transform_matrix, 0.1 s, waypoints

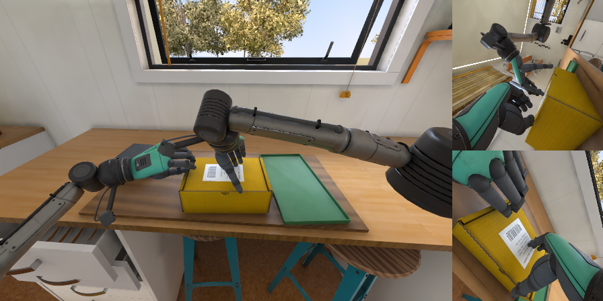R 505 -25 116, -4 -36 -93, 99 12 -9, 94, tips 15 -8 124, 19 99 126, 4 103 125, -13 103 121, -28 101 104. L 534 106 117, 58 -62 -53, 14 71 -69, 13, tips 13 -34 123, 21 -62 125, 4 -62 125, -12 -63 122, -27 -65 110. Base. Head 0 22. Camera 157 -1 400, 86 0 -51, 0 -100 0
right matrix: -0.141 0.989 -0.038 0.505 0.926 0.119 -0.358 -0.025 -0.350 -0.086 -0.933 0.116; gripper: 0.094; thumb: 0.015 -0.008 0.124; index: 0.019 0.099 0.126; middle: 0.004 0.103 0.125; ring: -0.013 0.103 0.121; little: -0.028 0.101 0.104
left matrix: -0.805 0.138 0.577 0.534 -0.324 0.712 -0.623 0.106 -0.497 -0.688 -0.528 0.117; gripper: 0.013; thumb: 0.013 -0.034 0.123; index: 0.021 -0.062 0.125; middle: 0.004 -0.062 0.125; ring: -0.012 -0.063 0.122; little: -0.027 -0.065 0.110
base: 0.000 0.000 0.000
head: -0.001 0.392

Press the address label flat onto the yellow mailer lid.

right matrix: -0.150 0.987 -0.050 0.505 0.924 0.123 -0.361 0.016 -0.351 -0.100 -0.931 0.113; thumb: 0.015 -0.008 0.125; index: 0.022 0.097 0.127; middle: 0.004 0.104 0.125; little: -0.028 0.102 0.104
left matrix: -0.808 0.129 0.575 0.536 -0.327 0.712 -0.621 0.105 -0.490 -0.690 -0.533 0.113; gripper: 0.020; thumb: 0.017 -0.027 0.125; index: 0.020 -0.062 0.125
base: 0.000 0.001 0.001
head: -0.003 0.393
